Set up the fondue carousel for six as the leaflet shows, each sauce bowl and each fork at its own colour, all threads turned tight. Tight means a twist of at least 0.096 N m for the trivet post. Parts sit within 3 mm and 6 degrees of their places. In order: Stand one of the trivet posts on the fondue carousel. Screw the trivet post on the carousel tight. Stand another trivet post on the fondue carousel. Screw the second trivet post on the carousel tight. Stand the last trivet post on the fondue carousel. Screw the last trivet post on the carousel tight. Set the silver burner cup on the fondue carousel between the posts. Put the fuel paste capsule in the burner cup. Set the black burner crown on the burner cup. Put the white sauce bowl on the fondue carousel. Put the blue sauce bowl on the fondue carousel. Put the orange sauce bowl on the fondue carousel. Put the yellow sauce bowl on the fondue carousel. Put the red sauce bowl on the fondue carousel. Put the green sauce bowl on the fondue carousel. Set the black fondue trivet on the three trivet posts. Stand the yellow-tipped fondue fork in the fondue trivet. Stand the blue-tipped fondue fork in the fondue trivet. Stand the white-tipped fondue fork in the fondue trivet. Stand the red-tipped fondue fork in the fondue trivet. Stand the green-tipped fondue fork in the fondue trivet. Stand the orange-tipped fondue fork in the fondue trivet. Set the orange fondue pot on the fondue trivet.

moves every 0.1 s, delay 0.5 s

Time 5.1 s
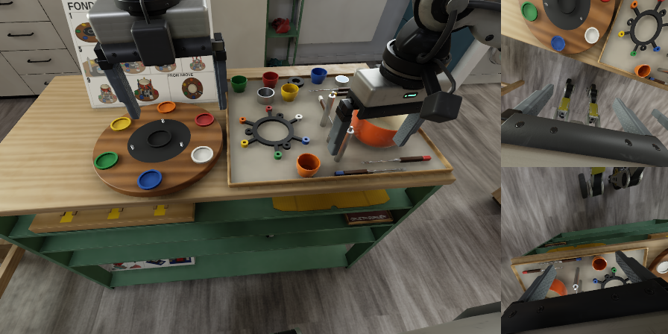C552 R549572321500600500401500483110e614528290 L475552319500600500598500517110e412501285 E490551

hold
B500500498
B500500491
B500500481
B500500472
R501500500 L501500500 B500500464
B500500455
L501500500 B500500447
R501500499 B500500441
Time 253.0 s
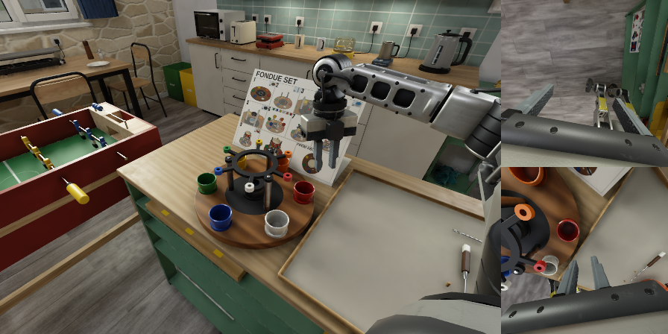C538 R552588362511597479598493519025e595537318 L391558243500600500583500557110e384524174 E466537

R557508479490487496500
R557508479491487496497
R558508479491487495500e511491482
R557508480490487495500e509493483
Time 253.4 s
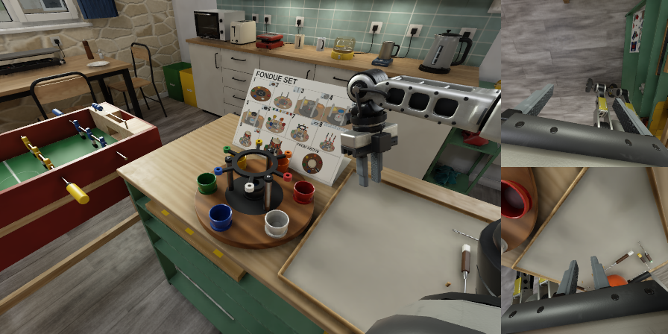C538 R577592352523592468592491539025e604533308 L391558243500600500582500557110e384524174 E466537

R557508480490487496500
R557508480490487496500
R552507481491488495500
R545506484493490496500
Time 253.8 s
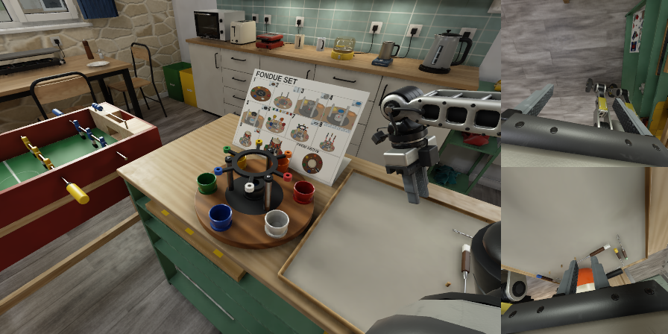C538 R602595343536585461582492557022e610528299 L391557243500600500582500557110e384524174 E466537

R534504489495492497500
R522503492496495498500
R510501496
R503500499500499500500
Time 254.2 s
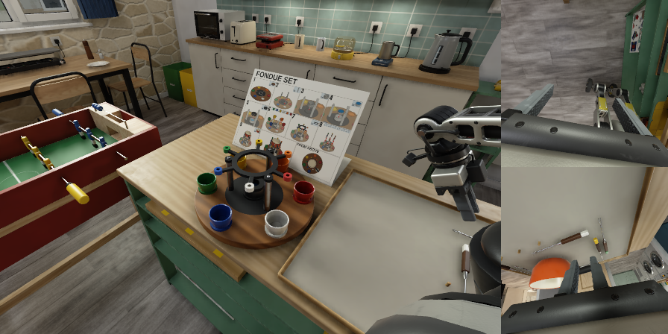C538 R627599334549576457569497572022e612524294 L391557243500600500582500557110e384524174 E466537

hold
hold
hold
hold
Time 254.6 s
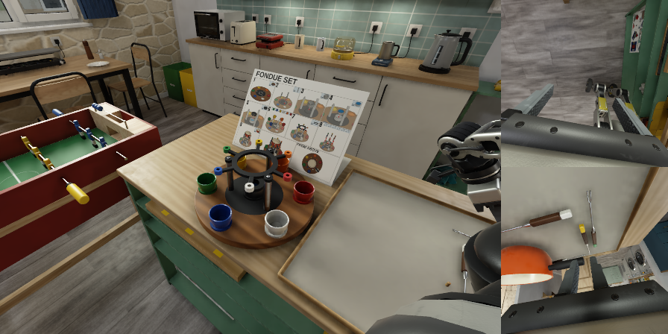C538 R640601329556571456561500579022e612523293 L391557243500600500582500557110e384524174 E466537

hold
R500502500e501505499 L500502500
R500509500e501512499 L500509500e500509500
R500517500e500518500 L500517500e500517500
R500523500e500522501 L500523500e500522500
R500524500e499522502 L500524500e500522499
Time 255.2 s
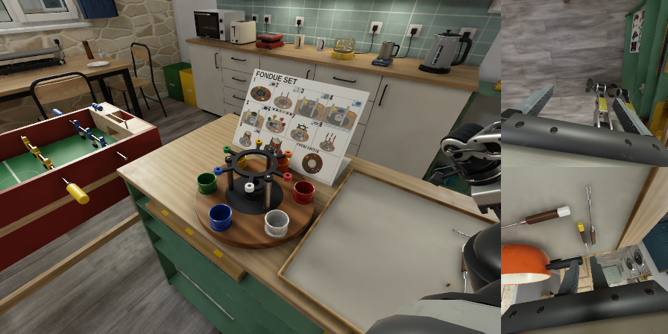C538 R640600329556571457561500579022e612522292 L391557243500600500582500557110e384524174 E466537

R500522500e499521501 L500522500e500521499
R500517500e500520499 L500516500e500519501
Re501511498 L500507500e500511501
hold
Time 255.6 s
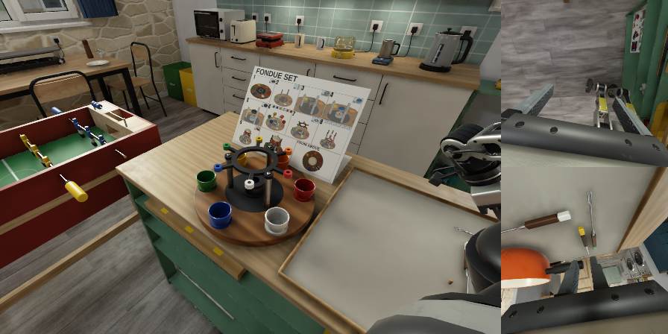C538 R640601329556571457561500579022e613523292 L391558243500600500583500556110e384525174 E466537

hold
hold
hold
R505507497
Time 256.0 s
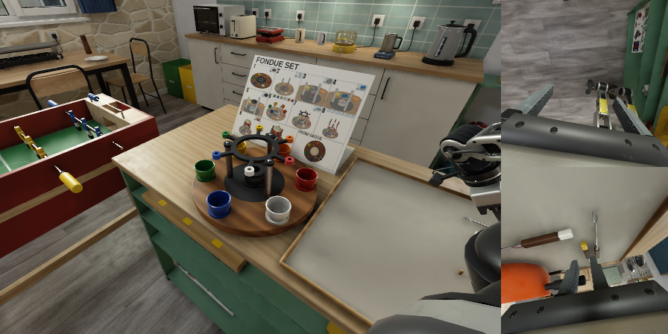C538 R640600329556571457561500579022e613523292 L391557243500600500583500556110e384524174 E466537

R510513493
R513516491500501499500
R513515491
R510512493500500500500
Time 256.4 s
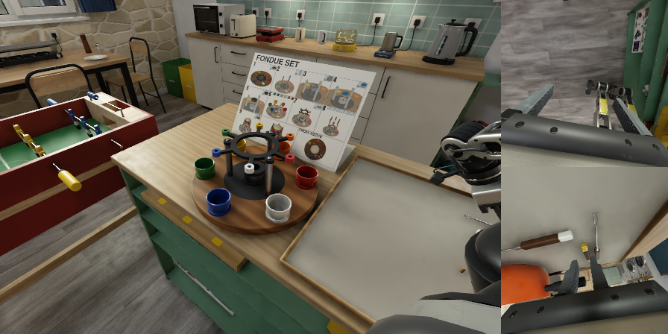C538 R640600329556571457561500579022e613523292 L391557243500600500583500557110e384524174 E466537

R506509495
R503505498
hold
R500500500
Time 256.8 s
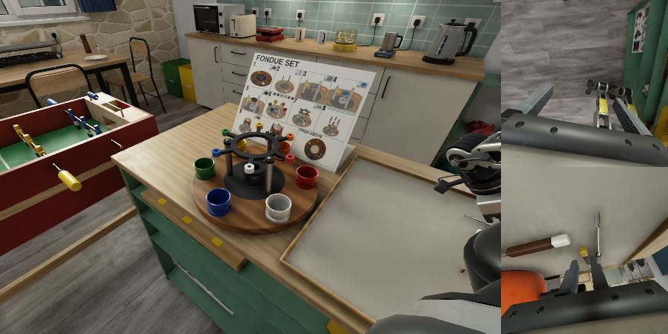C538 R645606326556570456562500579022e612523293 L391557243500600500583500557110e384524174 E466537

R500500499500500500478
hold
R500500500
hold
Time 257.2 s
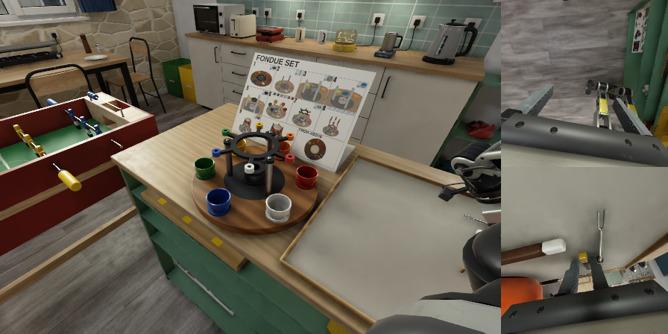C538 R647609325556570456561500579022e612524293 L391557243500600500582500557110e384524174 E466537

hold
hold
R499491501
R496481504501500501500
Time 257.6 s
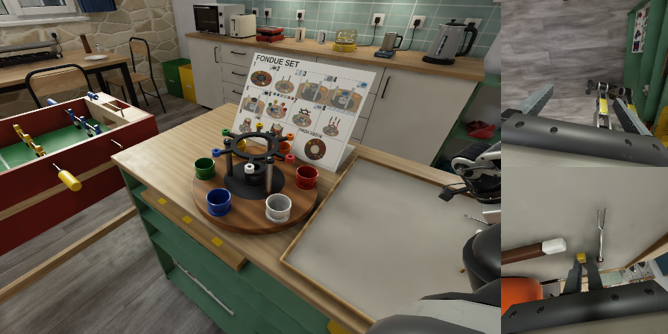C538 R647609324556570456561500579011e612524293 L391557243500600500582500557110e384524174 E466537

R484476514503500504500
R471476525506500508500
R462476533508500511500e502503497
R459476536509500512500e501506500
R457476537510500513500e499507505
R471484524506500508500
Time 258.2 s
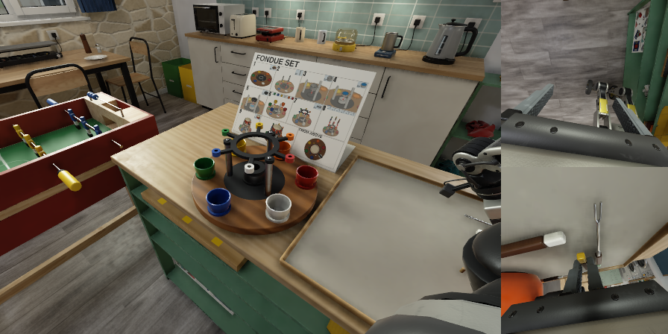C538 R645603326555572457561500579012e613521291 L391557243500600500582500557110e384524174 E466537

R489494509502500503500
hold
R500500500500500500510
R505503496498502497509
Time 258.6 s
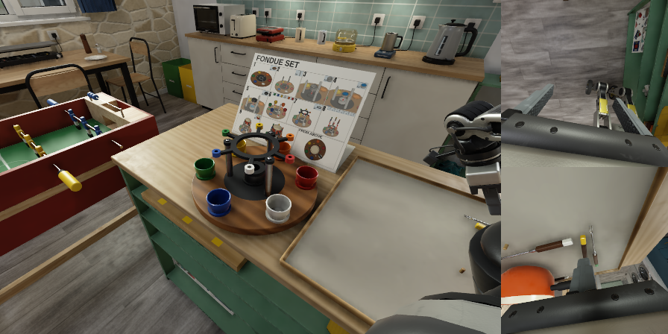C538 R629593340542585468561500579000e613523291 L391557243500600500582500557110e384524174 E466537

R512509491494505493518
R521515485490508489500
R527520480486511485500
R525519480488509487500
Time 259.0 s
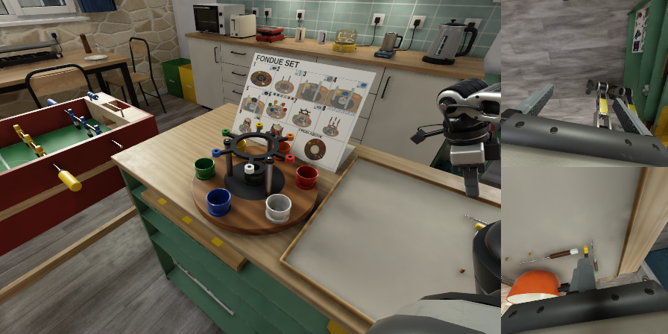C538 R623590345538588471561500579000e613524292 L391557243500600500582500557110e384524174 E466537

R517517485494504494500
R510510491499501498500
R504504496
hold
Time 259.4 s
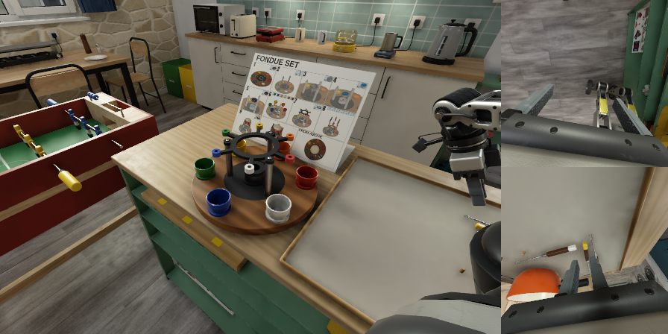C538 R630595340545579458568500573021e611526297 L391557243500600500583500557110e384524174 E466537

hold
hold
hold
hold
